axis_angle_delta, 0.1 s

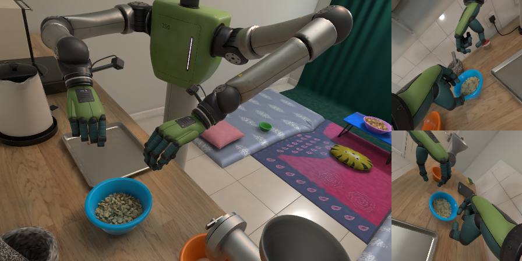R 626 97 1079, 7 12 -99, 53 84 14, 10, tips 17 29 106, 18 65 108, 6 43 74, -10 40 66, -22 39 59. L 574 242 1067, 30 -16 -94, -84 43 -34, 35, tips 15 -22 124, 21 -72 125, 4 -72 126, -12 -72 122, -27 -74 109. Camera 1004 491 1496, -78 -30 -55, -45 88 16

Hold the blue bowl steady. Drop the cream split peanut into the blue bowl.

done
